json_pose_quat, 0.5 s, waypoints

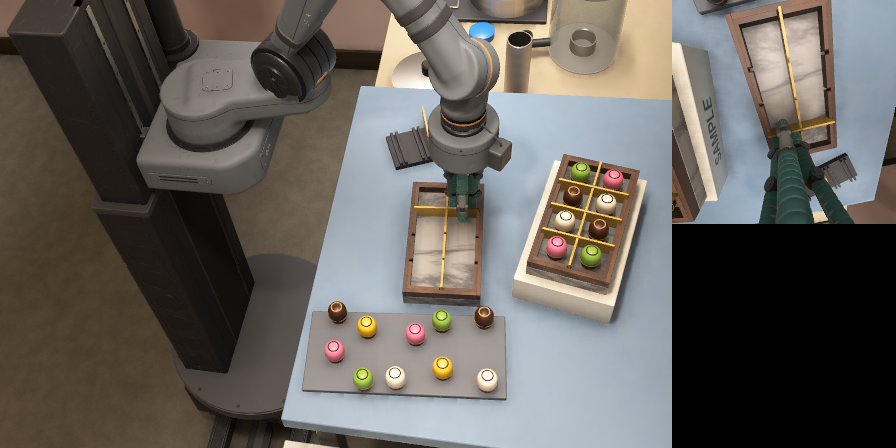R 488 -79 891, 0 0 -100, -83 -56 0, 15. Base. Camera 571 -888 1947, -21 57 -80, 97 19 -12
{"arm": {"position": [0.488, -0.079, 0.891], "rotation": [0.002, 0.883, -0.470, 0.000], "gripper": 0.015}, "base": [0.000, 0.000, 0.000]}

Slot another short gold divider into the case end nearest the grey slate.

{"arm": {"position": [0.488, -0.079, 0.904], "rotation": [0.002, 0.883, -0.470, -0.001], "gripper": 0.014}}
